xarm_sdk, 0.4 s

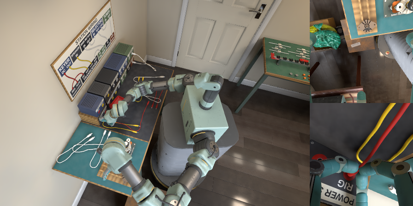R 605 -123 27, 46 -17 -87, 32 95 -2, 2, tips 0 -14 134, 4 3 133, -7 5 132. L 457 283 310, 0 0 -100, 0 -100 0, 142, tips 0 82 147, 71 -41 147, -71 -41 147. Base. Camera 359 513 1190, -7 -56 -83, -100 6 5
right.set_servo_cartesian([604.9, -122.5, 26.9, -179.0, 29.6, 162.0])
right.set_gripper_position(15)
right.move_thumb(0.0, -13.7, 133.7)
right.move_index(3.9, 2.9, 132.7)
right.move_middle(-7.5, 5.2, 131.5)
left.set_servo_cartesian([457.4, 282.6, 310.0, 179.9, 0.1, 0.1])
left.set_gripper_position(850)
left.move_thumb(0.0, 82.0, 146.6)
left.move_index(71.1, -41.0, 146.5)
left.move_middle(-71.1, -41.0, 146.5)
base.move(0.0, 0.0, 0.0)

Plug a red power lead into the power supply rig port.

right.set_servo_cartesian([612.8, -127.1, 28.9, -178.7, 30.5, 162.1])
right.set_gripper_position(0)
right.move_thumb(0.0, -0.7, 124.7)
right.move_index(-11.1, -6.3, 119.5)
right.move_middle(4.9, -2.8, 121.4)
left.set_servo_cartesian([457.6, 282.6, 310.0, 180.0, 0.1, 0.1])
base.move(-0.1, 0.0, 0.0)
